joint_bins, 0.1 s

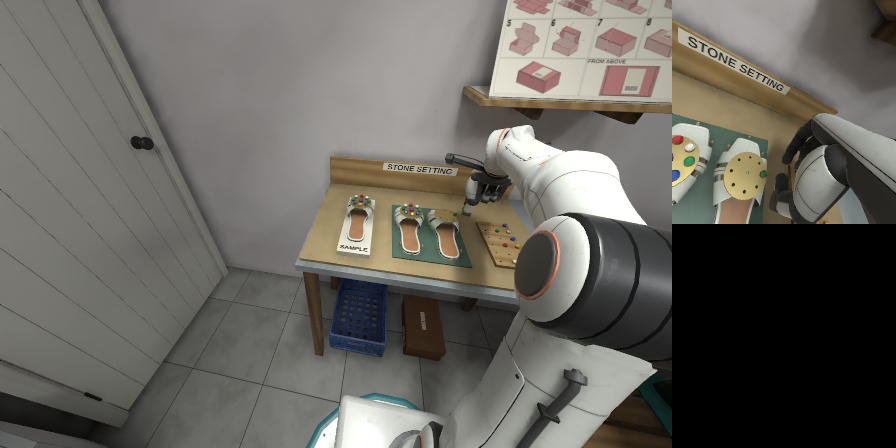R joints 13 12 88 -22 51 0, 703 -152 919, 0 0 -100, 92 -38 0, 7, tips 25 46 155, 26 87 157, 9 62 104, -14 58 88, -30 55 81. Torso joints 287. Base. Camera 25 171 1364, 76 14 -64, 18 -98 0

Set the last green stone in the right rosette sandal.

135 130 124 134 129 118 13 128 128 128 128 128 128 128 128 129 128 128 129 128 128 128 128 128 128 128
